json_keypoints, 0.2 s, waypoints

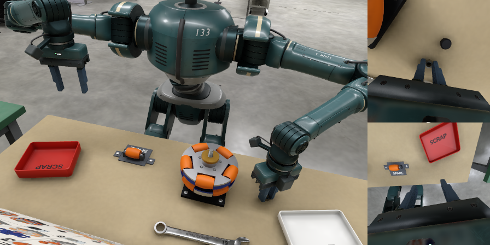R 327 -262 1019, 0 0 -100, 17 -99 0, 58. L 378 321 813, 0 0 -100, -55 83 0, 18. Base. Camera 837 174 1369, -78 -17 -61, -25 97 5
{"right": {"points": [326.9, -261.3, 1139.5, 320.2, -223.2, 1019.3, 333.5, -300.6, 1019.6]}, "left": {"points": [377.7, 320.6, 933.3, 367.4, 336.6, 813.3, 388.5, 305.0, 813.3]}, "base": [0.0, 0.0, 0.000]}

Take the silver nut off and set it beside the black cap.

{"right": {"points": [326.9, -261.0, 1139.5, 320.3, -223.0, 1019.3, 333.5, -300.3, 1019.7]}, "left": {"points": [377.7, 320.5, 933.3, 363.5, 342.3, 813.3, 392.4, 299.1, 813.3]}, "base": [-0.1, 0.0, 0.000]}
